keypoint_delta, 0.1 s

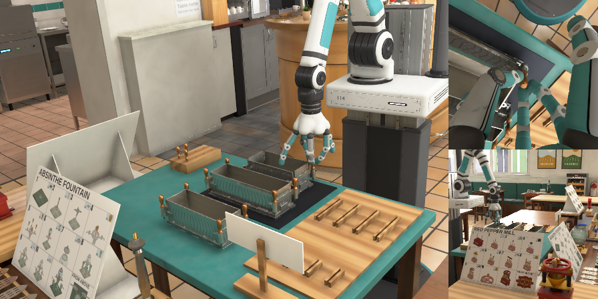R 217 564 1296, 0 100 0, 36 0 -93, 11, tips 0 -13 147, 89 -29 145, 8 12 147, -8 11 146, -89 -29 145. Base. Camera 1497, -3 37 93, 100 9 0

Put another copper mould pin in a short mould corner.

R500500500497500506502500494t500496499i500500500m503504499r498504499l501500500 B500500500
